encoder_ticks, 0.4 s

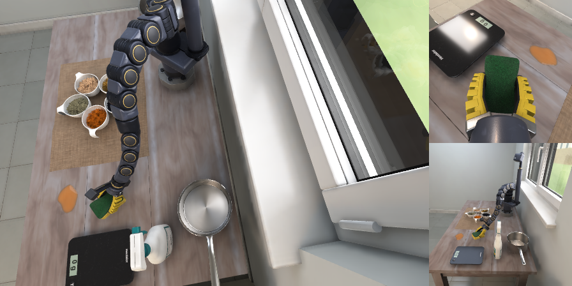R joints -60 23 28 18 42 -11 136, 573 176 76, 79 -13 -60, -16 -99 1, 48. Camera 389 504 775, -26 -21 -94, -58 81 -2
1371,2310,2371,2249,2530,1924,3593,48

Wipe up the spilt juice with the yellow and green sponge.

1606,2350,2244,2205,2795,1987,3408,44
